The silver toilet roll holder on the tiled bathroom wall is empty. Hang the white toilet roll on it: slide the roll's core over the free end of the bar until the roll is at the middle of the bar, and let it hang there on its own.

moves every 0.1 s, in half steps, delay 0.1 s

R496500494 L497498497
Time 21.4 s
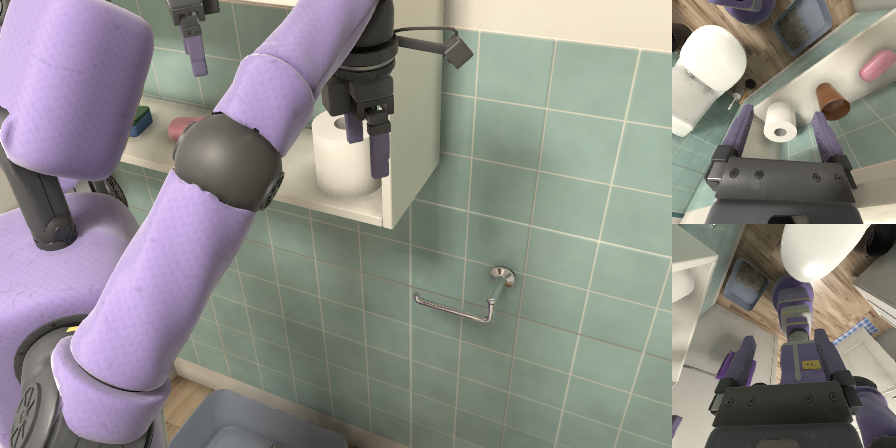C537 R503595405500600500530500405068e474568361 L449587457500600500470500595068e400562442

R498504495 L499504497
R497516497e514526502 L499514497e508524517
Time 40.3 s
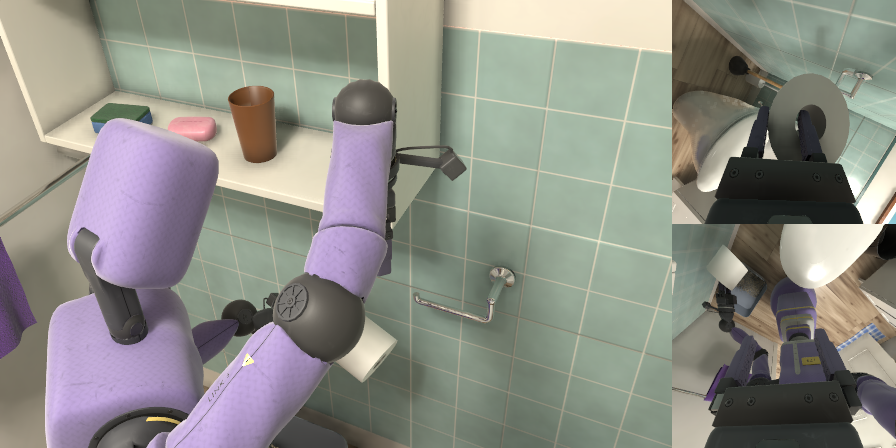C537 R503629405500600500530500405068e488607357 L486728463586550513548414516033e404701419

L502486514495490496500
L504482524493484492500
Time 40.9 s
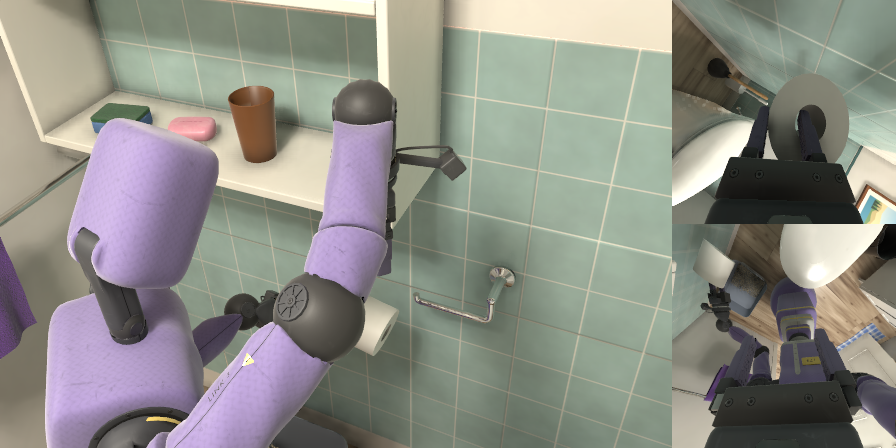C537 R503629405500600500530500405068e488607357 L488724471587543525533413536033e409702417

L506490516483476485500
L509492519486480487500
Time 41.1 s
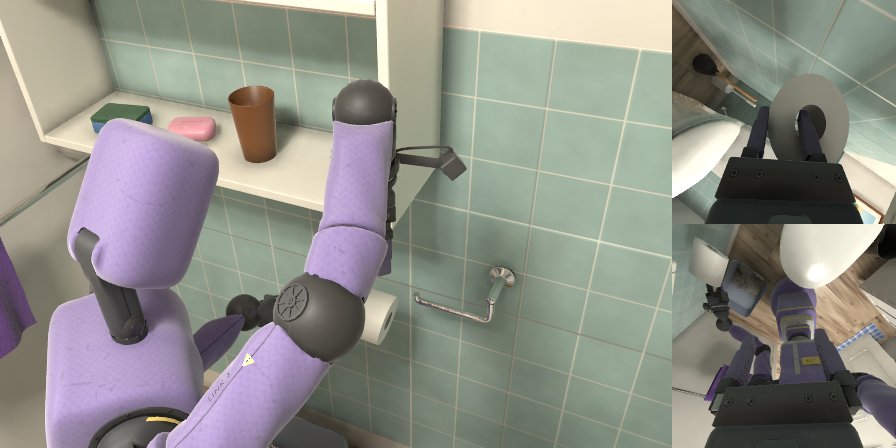C537 R503629405500600500530500405068e488607357 L489723473587540530525414545033e412703415

L512492521489486490500
L519494526492496494500e531502523
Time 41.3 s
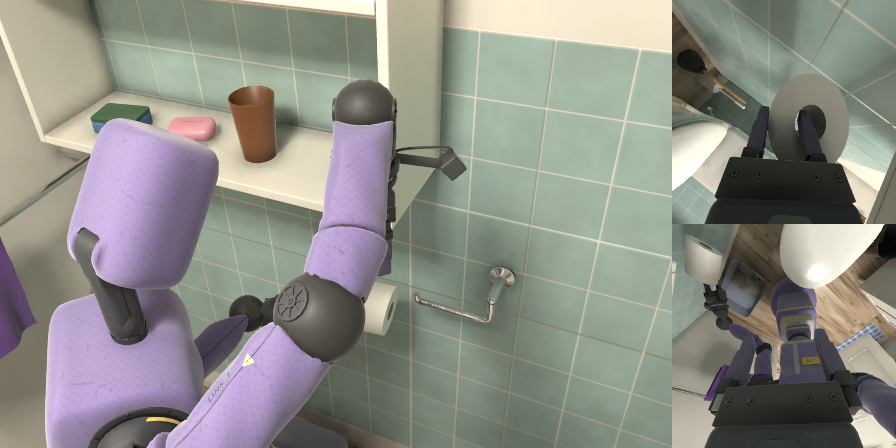C537 R503629405500600500530500405068e488607357 L490723475586539532520415549033e413703415

L523496531497504497500e532498539
L527498532501508498500
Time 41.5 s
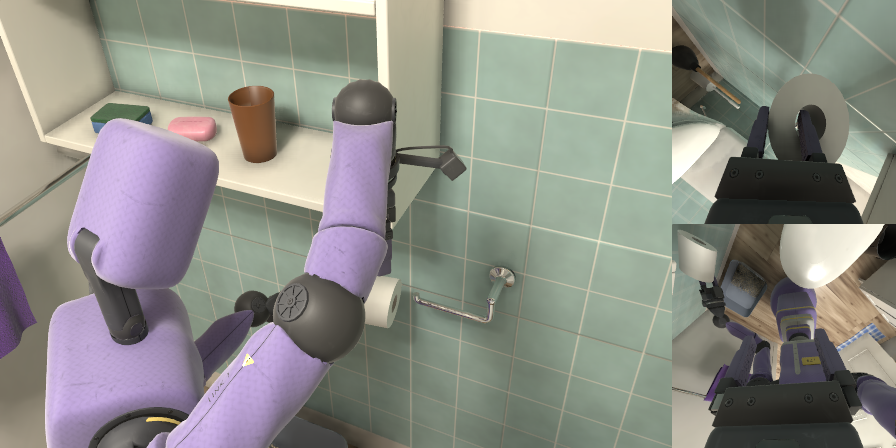C537 R503629405500600500530500405068e488607357 L492722478587538531518416551033e416703417

L526498530500510500500
L524498520500508500500
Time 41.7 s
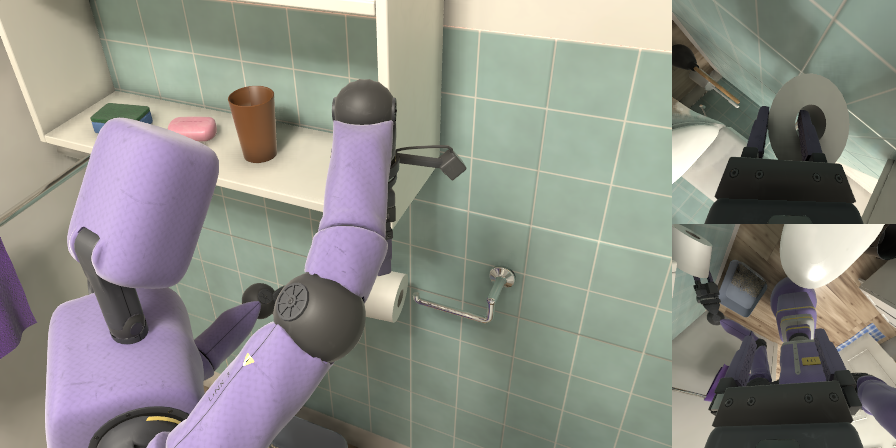C537 R503629405500600500530500405068e489607357 L496723483588538527520416551033e420702425

L522496510
L522496499502502501500
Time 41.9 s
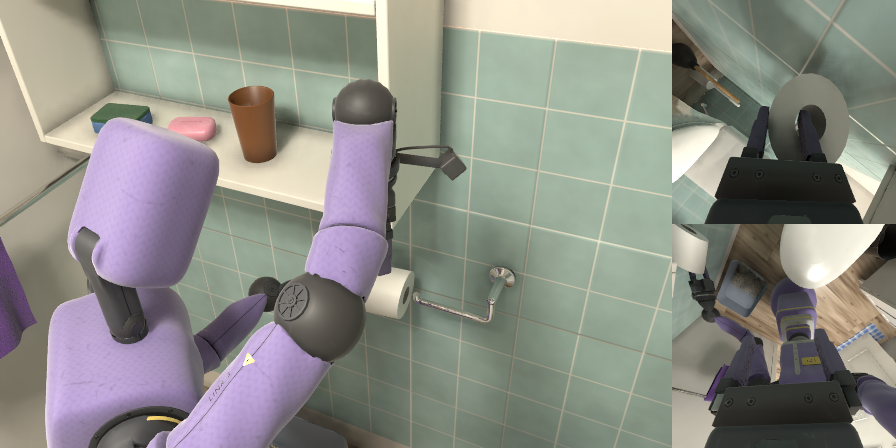C537 R503629405500600500530500405068e489607357 L499723485589538526521416550033e422702427

L522498490
L520500490501502498500
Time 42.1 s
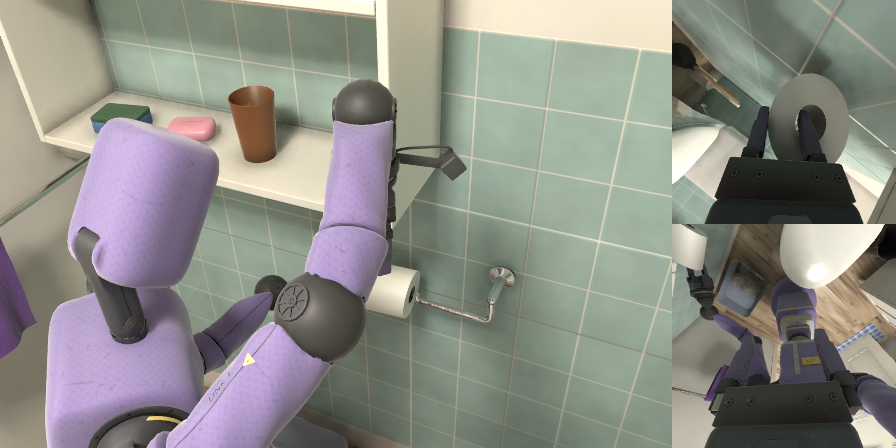C537 R503629405500600500530500405068e489607357 L501723484589538526522416550033e423702428

L521498488
L524498487500502500500
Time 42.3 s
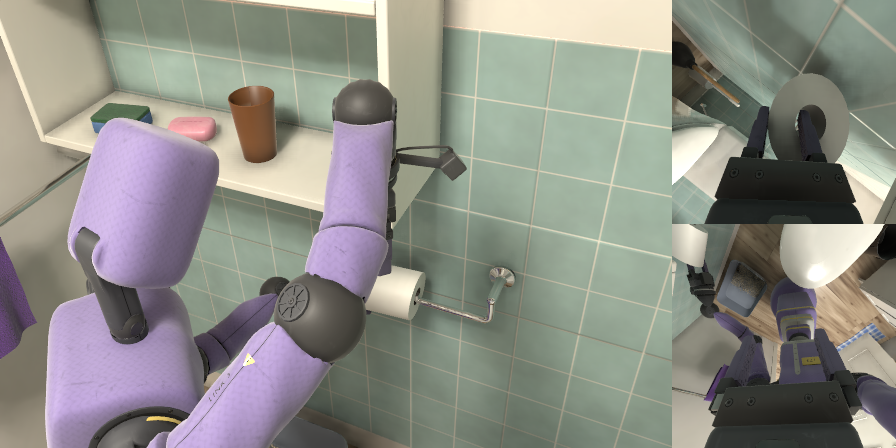C537 R503629405500600500530500405068e489607357 L504723483589538525521416550033e426702428

L526500488500502500500
L528498487
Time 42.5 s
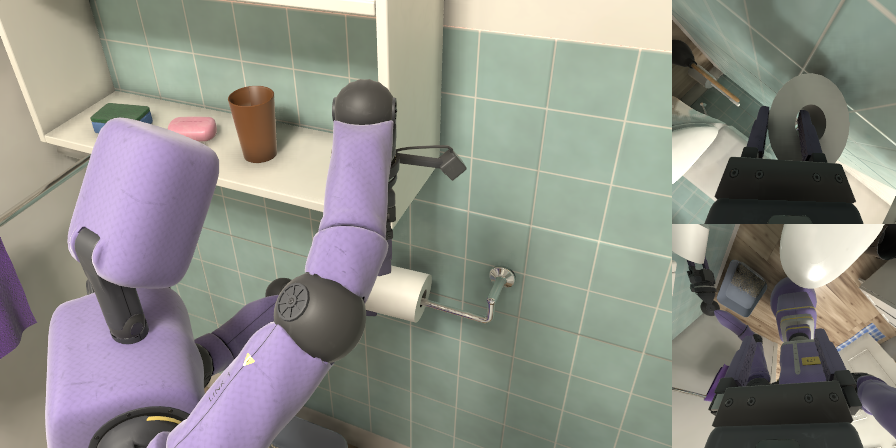C537 R503629405500600500530500405068e489607357 L506723482589538525522416550033e427702428

L529498485500502500500
L527498484
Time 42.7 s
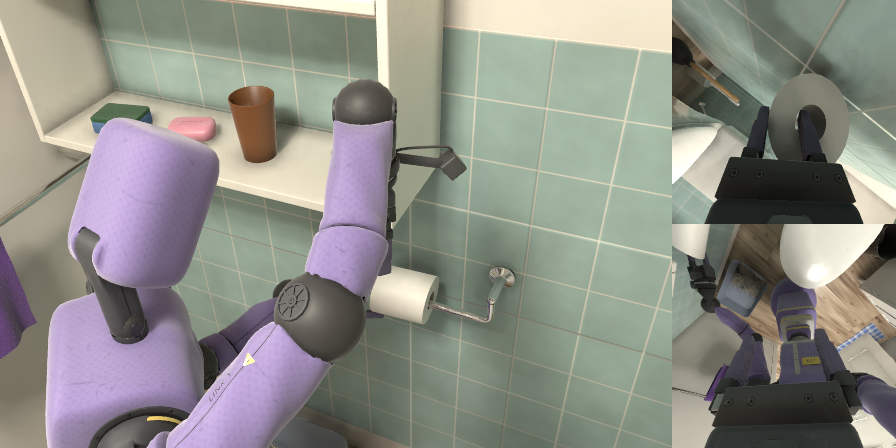C537 R503629405500600500530500405068e489607357 L511724480589538524523416550033e430701428

L527498484501502498500
L525500485
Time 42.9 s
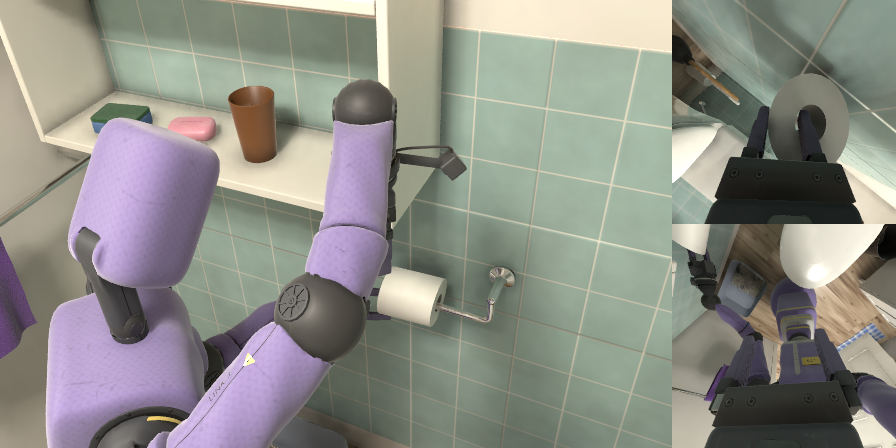C537 R503629405500600500530500405068e489607357 L514724479590538523523416549033e432701427

L522498486
L516498490500502500500
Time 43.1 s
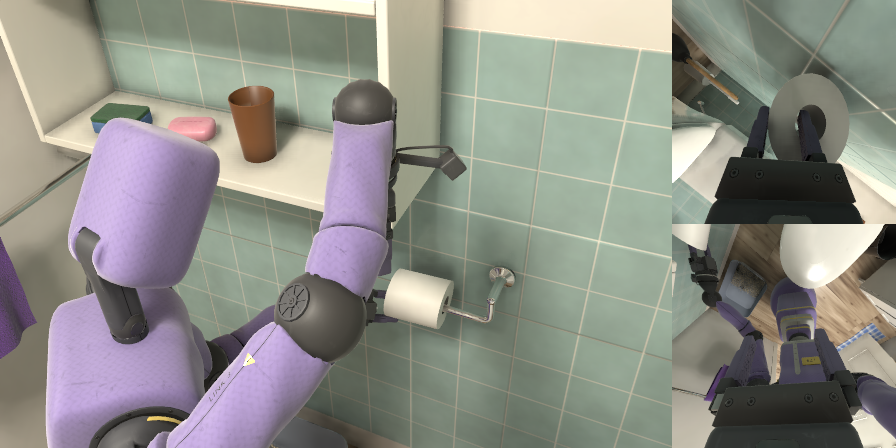C537 R503629405500600500530500405068e488607357 L517724478590538523523416549033e434701427

L510496493
hold
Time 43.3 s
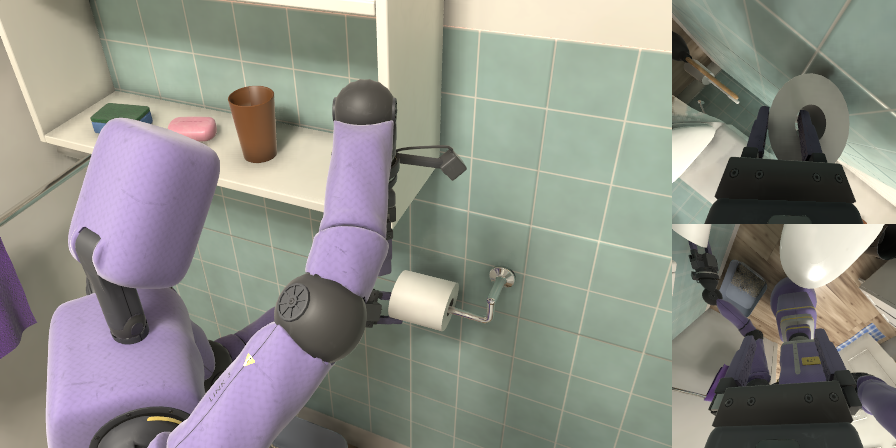C537 R503629405500600500530500405068e488607357 L518724477590538522523416549033e435700427

hold
L499496497
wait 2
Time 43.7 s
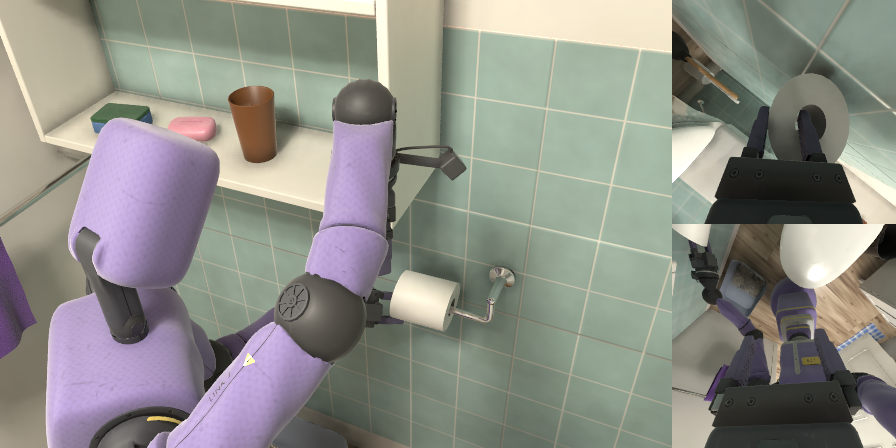C537 R503629405500600500530500405068e488607357 L518724477590538522523416549033e435700427

hold
hold
L498496499
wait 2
L499496497
hold
L499498497
L499500497
